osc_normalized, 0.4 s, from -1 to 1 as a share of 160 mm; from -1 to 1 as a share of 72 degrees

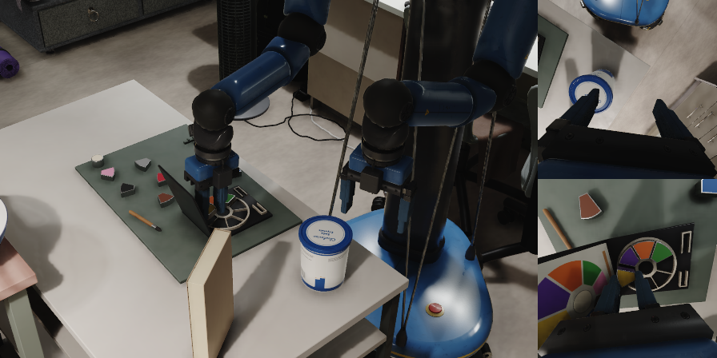R 503 -237 52, 6 -3 -100, -92 39 -7, 29. L 488 95 168, 0 0 -100, 0 100 0, 94. Base. Camera 1441 424 1004, -69 -39 -61, -50 87 1

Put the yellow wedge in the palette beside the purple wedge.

[0.001, 0.001, -0.074, 0.000, 0.000, 0.000, 0.50, 0.000, 0.000, 0.000, 0.000, 0.000, 0.000, -1.00, 0.000, 0.000, 0.000]
